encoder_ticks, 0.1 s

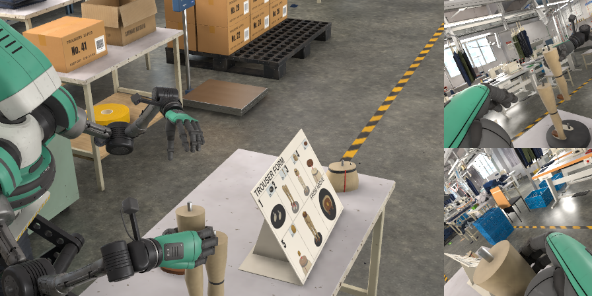R joints 58 35 11 73 85 -88 24, 617 -323 345, -1 93 -37, 100 2 2, 50, tips 14 14 124, 20 79 125, 4 78 125, -12 77 121, -28 74 109. L joints 46 39 -13 119 84 -64 2, 506 72 330, 13 -62 -78, -61 57 -55, 96, tips 15 12 123, 21 -106 124, 4 -106 125, -13 -107 122, -28 -104 102. Torso joints 185. Base. Camera 867 -1402 1103, -14 88 -45, 99 15 -3
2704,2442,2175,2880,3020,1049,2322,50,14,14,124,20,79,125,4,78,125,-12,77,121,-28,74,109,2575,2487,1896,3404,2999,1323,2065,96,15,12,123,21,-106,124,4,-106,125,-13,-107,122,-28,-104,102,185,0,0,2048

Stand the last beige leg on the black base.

2610,2407,2239,2877,3045,1103,2292,36,14,40,118,21,65,123,4,70,123,-13,73,121,-28,74,109,2574,2488,1897,3404,3000,1323,2065,96,15,12,123,21,-106,124,4,-106,125,-13,-107,122,-28,-104,102,185,0,0,2048
